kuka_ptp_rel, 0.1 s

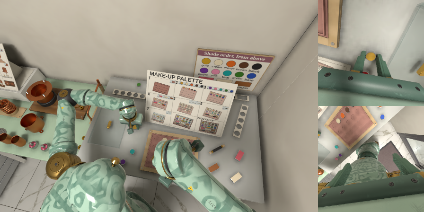R joints 151 34 -78 106 -95 143 -149, 323 -130 325, 0 0 -100, 0 -100 0, 110. L joints 112 53 -94 122 -120 108 -114, 449 216 18, 0 0 -100, -52 86 0, 29. Torso joints 208. Base. Camera 228 -190 935, 38 35 -86, 62 -78 -5

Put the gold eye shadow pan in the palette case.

L: PTP_REL {A1 0.09, A2 -0.16, A3 -0.02, A4 -0.37, A5 0.19, A6 0.14, A7 -0.30}
L: GRIP(16.4)
